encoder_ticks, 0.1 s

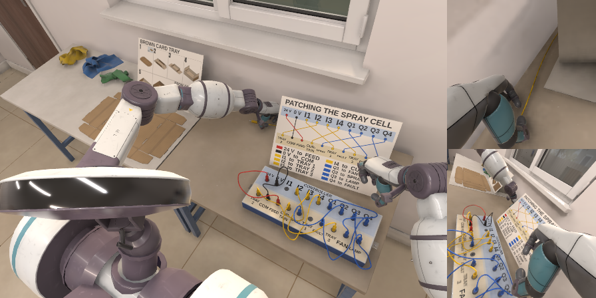R joints 60 60 -20 113 81 -77 -10, 657 -320 228, -4 4 -100, 71 70 1, 22, tips 24 28 133, 25 87 135, 9 54 93. L joints 113 30 -115 67 69 -30 29, 948 173 1, 6 13 -99, -91 43 0, 11, tips 24 -36 133, 26 -80 135, 9 -54 93. Torso joints 422. Base. Camera 85 -299 1084, 46 42 -78, 54 -83 -14
2728,2732,1823,3338,2974,1176,1934,22,24,28,133,25,87,135,9,54,93,3333,2386,735,2812,2833,1711,2382,11,24,-36,133,26,-80,135,9,-54,93,422,0,0,2048

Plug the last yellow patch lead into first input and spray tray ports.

2729,2731,1822,3337,2973,1175,1934,20,24,30,132,25,84,134,9,54,92,3330,2384,736,2808,2833,1713,2380,11,24,-36,133,26,-80,135,9,-55,93,422,0,0,2048
